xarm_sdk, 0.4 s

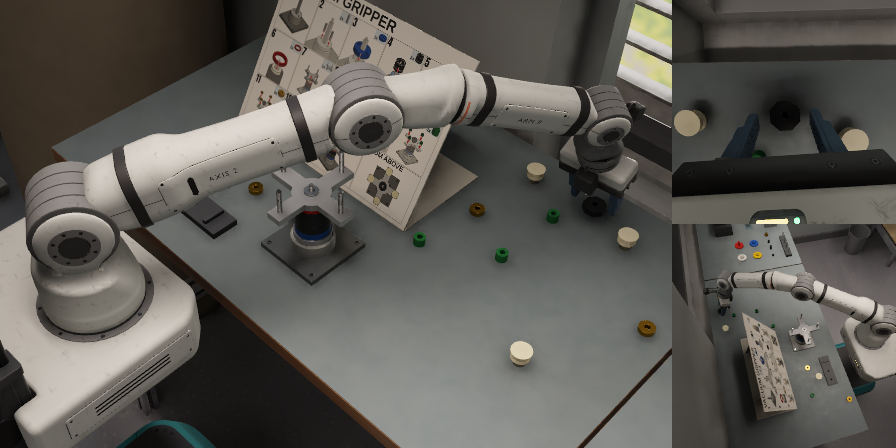R 769 -385 38, 30 2 -95, 5 -100 -1, 58. Base. Camera -301 -833 1068, 50 49 -71, 70 -72 0
arm.set_servo_cartesian([769.5, -385.3, 37.9, -179.4, -17.6, 2.6])
arm.set_gripper_position(452)
base.move(0.0, 0.0, 0.0)

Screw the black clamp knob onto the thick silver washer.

arm.set_servo_cartesian([774.6, -385.5, 24.7, -179.4, -17.7, 2.9])
base.move(0.1, 0.0, 0.0)
